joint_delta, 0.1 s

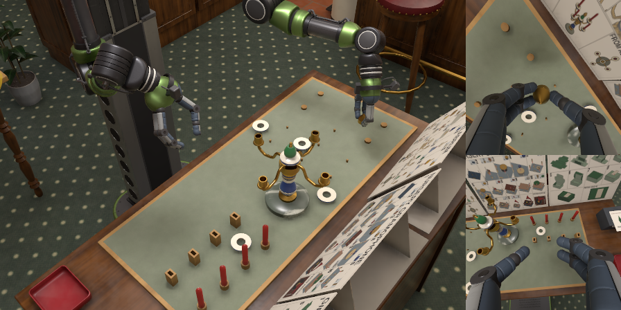R joints 18 1 131 51 -105 85, 523 -249 347, 57 0 -82, 0 -100 -1, 42, tips 0 -30 145, 12 29 147, -12 29 147. L joints 11 32 60 34 -70 120, 697 281 154, 0 0 -100, 72 -69 0, 18, tips 0 17 144, 12 -18 146, -12 -18 146. Torso joints 821. Base. Camera 1182 -725 1112, -50 48 -72, 72 70 -4

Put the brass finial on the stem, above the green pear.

R500494495498507491499t500500500i500499500m500500500 L499502488502508495485t500488496i500511496m500509497 T517 B500500500
